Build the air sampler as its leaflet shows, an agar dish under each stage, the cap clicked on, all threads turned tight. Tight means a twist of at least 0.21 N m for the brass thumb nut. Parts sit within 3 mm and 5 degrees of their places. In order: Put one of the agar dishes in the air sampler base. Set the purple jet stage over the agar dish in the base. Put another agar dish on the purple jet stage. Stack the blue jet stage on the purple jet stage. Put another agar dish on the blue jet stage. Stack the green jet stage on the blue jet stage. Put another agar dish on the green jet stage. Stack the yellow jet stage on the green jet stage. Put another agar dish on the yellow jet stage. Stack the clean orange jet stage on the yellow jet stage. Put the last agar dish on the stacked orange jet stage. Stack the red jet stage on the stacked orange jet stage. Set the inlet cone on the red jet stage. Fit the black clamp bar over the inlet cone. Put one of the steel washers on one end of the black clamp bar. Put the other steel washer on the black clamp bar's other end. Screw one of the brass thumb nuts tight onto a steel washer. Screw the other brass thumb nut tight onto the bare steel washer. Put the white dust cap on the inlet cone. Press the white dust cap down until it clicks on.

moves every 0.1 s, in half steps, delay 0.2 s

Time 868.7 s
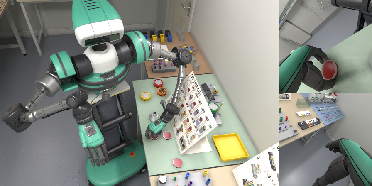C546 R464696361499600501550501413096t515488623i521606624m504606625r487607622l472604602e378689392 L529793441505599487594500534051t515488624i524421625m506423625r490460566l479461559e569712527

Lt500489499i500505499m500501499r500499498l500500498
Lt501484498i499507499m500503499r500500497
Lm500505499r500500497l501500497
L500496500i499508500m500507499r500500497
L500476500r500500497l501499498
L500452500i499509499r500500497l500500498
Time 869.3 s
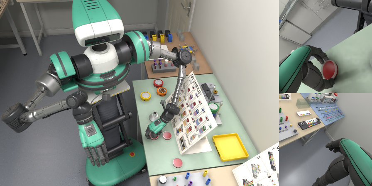C546 R464696361499600501550501413096t515488623i521606624m504606625r487607622l472604602e378689392 L529793441505599487594500534049t515486624i524422625m506423625r490460563l479461557e569712527

L502430502
L507412503i499508499r500500497l500500498
L513398506
L519394507
L524394511r499499498l500499498
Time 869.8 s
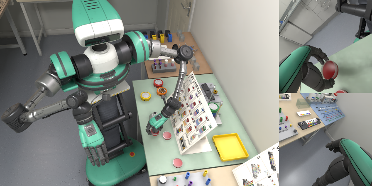C546 R464696361499600501550501413096t515488623i521606624m504606625r487607622l472604602e378689392 L529781441505599487594500534048t515486624i524423626m506424625r491460560l479461554e570706530

L530396514500498500500
L539398517
L547402519r500498499l500499499
L556410524502498502500
L564416527
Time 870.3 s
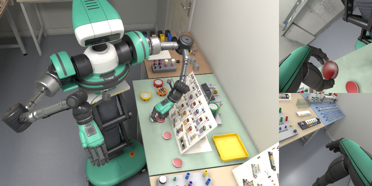C546 R464697361499600501550501413096t515488623i521606624m504606625r487607622l472604602e378689392 L536753444506599486594500535048t515486624i524422626m506424625r490459557l478459551e571694538

L575424530
L581432533502498500500
L586444536
L591452540500498500500
L595460541500498500500
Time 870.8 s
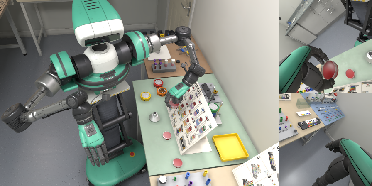C546 R464696361499600501550501413096t515488623i521606624m504606625r487607622l472604602e378689392 L555728453505599487593500537048t515486624i524422626m506424625r490458556l478458551e568684547

L599468542502496500500
L601478542
L601484542502498498500
L601490542502498498500
L601496544
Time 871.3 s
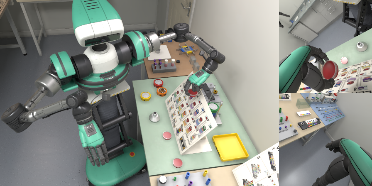C546 R464696362499600501550501413096t515488623i521606624m504606625r487607622l472604602e378689392 L580717464505599487592501539048t515486624i524422626m506424625r490458556l478458551e566681550

L601508544500496498500
L601520542
L593540539502498498500
L582562535e517520461
L566584527504498499500
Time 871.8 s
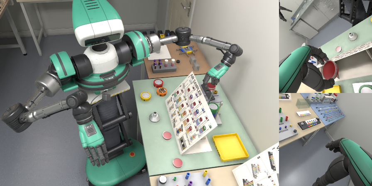C546 R464696362500600501550501413096t515488623i521606624m504606625r487607622l472604602e378689392 L604717476505599486591501541048t515486624i524422626m506424625r490458556l478458551e569686544

L549596519502498498500
L532608514
L520610509
L511602505
L504590501
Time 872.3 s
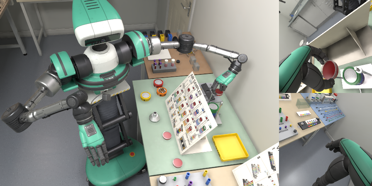C546 R464697361499600501550501413096t515488623i521606624m504606625r487607622l472604602e378688392 L623739484505599487591501542048t515486624i524422626m506424625r490458556l478458551e572692535

L500572500
L500550500
L500524500
L498508500
hold
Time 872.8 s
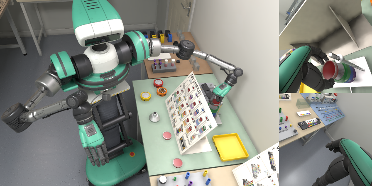C546 R464696361499600501550501413096t515488623i521606624m504606625r487607622l472604602e378688392 L625761484506599487591500542048t515486624i524422626m506424625r490458556l478458551e572699530

hold
L498516500
L496532499
L496530499
L498520500
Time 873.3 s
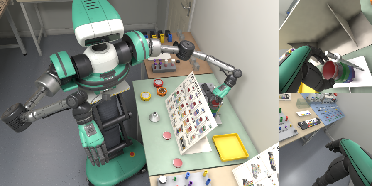C546 R464696362499600501550501413096t515488623i521606624m504606625r487607622l472604602e378688392 L624764485506599487591500542048t515486624i524422626m506424625r490458556l478458551e572700530

L500514500
L500510500
hold
L500502500
hold
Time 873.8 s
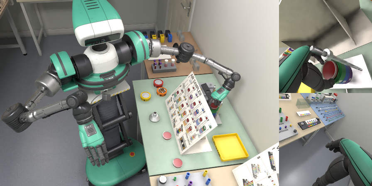C546 R464696362499600501550501413096t515488623i521606624m504606625r487607622l472604602e378688392 L624770484506599487591500542048t515486624i524422626m506424625r490458556l478458551e572702528

hold
Lt500493499i500504499m500503499
L500500500t500500501i500501500m500501500
L500498500t500501500i500499500m500499500
L500494500t500501500i500498500m500498500
L500478500t500501499i500497500m500497500
L500458500t500502500i500497500m500497500
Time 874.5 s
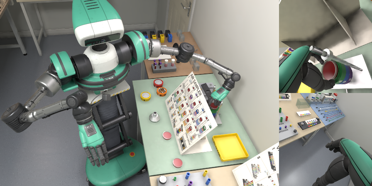C546 R464697361499600501550501413096t515488623i521606624m504606625r487607622l472604602e378688392 L624770484506599487591500542051t515488625i524422626m506423625r490458556l478458551e572702528

L500436500t500505500i500494500m500493500r500500503l500501503
L500418500t500503500r500501504
L500408500r500502507l501502506
L500402500
L500398500r500500504l500500503
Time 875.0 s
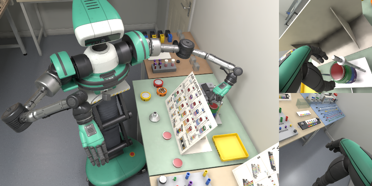C546 R464696362499600501550501413096t515488623i521606624m504606625r487607622l472604602e378688392 L624757484507599487591499542062t515492624i524415625m506416625r490458558l478459553e572697533

L500400500r500500502l500500502e502472502
L500410500r500500502l500500502
L500420500
L500438498r500500501
L500456500
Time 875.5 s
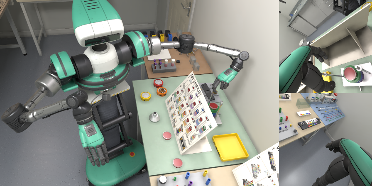C546 R464697362499600501550501413096t515488623i521606624m504606625r487607622l472604602e378689392 L624730484507599487591500542063t515492624i524415625m506415625r490459565l478461558e572690534

L500478500
hold
L500500500
hold
hold
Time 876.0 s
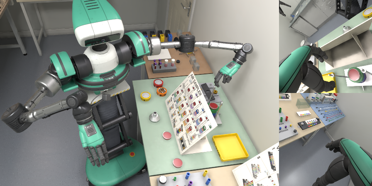C546 R464696362499600501550501413096t515488623i521606624m504606625r487607622l472604602e378689392 L624720484506599487591500542063t515492624i524415625m506415625r490459566l478461559e573689532

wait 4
B497499504
B487494515
B474487530
B463482544
L484490512 B456478551
B454477553
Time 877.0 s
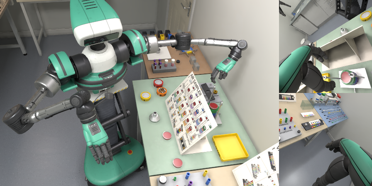C546 R468697366499600501555502417096t515488623i521606624m504606625r487607622l472604602e378689392 L619722498506599488588500548063t515492624i524415625m506415625r490459566l478461559e566689541

B459479548
B468484539
L510506488502500502500 B480490525
L513506490
hold
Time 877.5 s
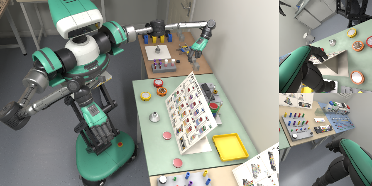C546 R465696384500600500568500426096t515488623i521606624m504606625r487607622l472604602e375689393 L593720539510599488579500561063t515492624i524415625m506415625r490459566l478461559e534689573

hold
hold
hold
hold
hold
